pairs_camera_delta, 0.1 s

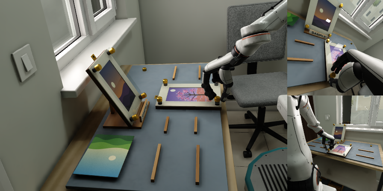R 296 2 1136, 13 88 46, -71 -24 66, 26, tips 21 43 176, 33 90 178, 9 90 178, -14 57 94, -30 56 84. Base. Camera 632, -10 -88 -47

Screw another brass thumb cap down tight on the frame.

position x=+1 y=-2 z=+0 rotation rx=-2.4 ry=-17.6 rz=-8.6 grip=-1 thumb thumb_x=-1 thumb_y=+0 thumb_z=+0 index index_x=+0 index_y=-1 index_z=+0 middle middle_x=+0 middle_y=-1 middle_z=+0 ring ring_x=+0 ring_y=+0 ring_z=+0 little little_x=+0 little_y=+1 little_z=-1 | base forward=+0 left=+0 turn_left=+0.0
